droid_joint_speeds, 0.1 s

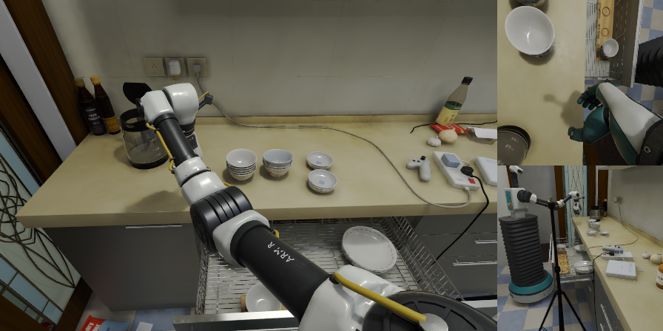R joints 64 3 55 5 -110 161, 673 -265 1037, 67 23 -71, -67 -22 -71, 52, tips 15 13 124, 21 80 125, 4 80 125, -12 81 121, -27 83 109. Torso joints 373. Base. Head -38 37. Camera 73 -57 1487, 62 -49 -62, -61 -79 1

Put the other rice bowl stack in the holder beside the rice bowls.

[-0.02, 0.02, 0.04, 0.02, -0.02, -0.01, 0.46, 0.000, 0.000, 0.000, 0.000, 0.000, 0.000, 0.000, 0.000, 0.000, 0.000, 0.000, 0.000, 0.000, 0.000, 0.000, 0.000, -0.010, -0.023, -0.02, 0.00, 0.00]
